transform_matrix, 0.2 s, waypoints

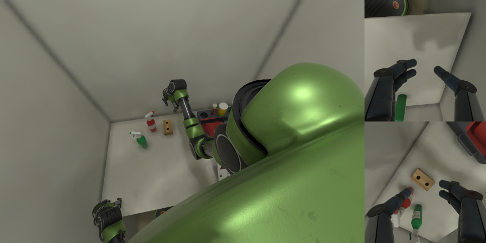R 596 -348 1052, -2 -1 -100, -96 -29 2, 56, tips 0 -37 145, 12 35 147, -12 35 147. L 348 253 892, 30 -11 -95, 58 81 10, 34, tips 0 26 146, 12 -25 146, -12 -25 147. Base. Head -38 57. Camera 87 -44 1781, 42 -33 -84, -62 -78 0
right matrix: 0.291 -0.957 -0.015 0.596 -0.957 -0.291 -0.012 -0.348 0.007 0.018 -1.000 1.052; gripper: 0.056; thumb: 0.000 -0.037 0.145; index: 0.012 0.035 0.147; middle: -0.012 0.035 0.147
left matrix: -0.754 0.582 0.305 0.348 0.581 0.807 -0.105 0.253 -0.307 0.098 -0.947 0.892; gripper: 0.034; thumb: 0.000 0.026 0.146; index: 0.012 -0.025 0.146; middle: -0.012 -0.025 0.147
base: 0.000 0.000 0.000
head: -0.669 1.001

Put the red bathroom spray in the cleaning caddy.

right matrix: 0.389 -0.921 -0.005 0.630 -0.921 -0.389 0.002 -0.276 -0.004 0.004 -1.000 1.059; index: 0.012 0.036 0.147; middle: -0.012 0.036 0.147
left matrix: -0.754 0.582 0.306 0.348 0.580 0.807 -0.107 0.253 -0.309 0.097 -0.946 0.892; thumb: 0.000 0.027 0.145; index: 0.012 -0.025 0.147; middle: -0.012 -0.025 0.146
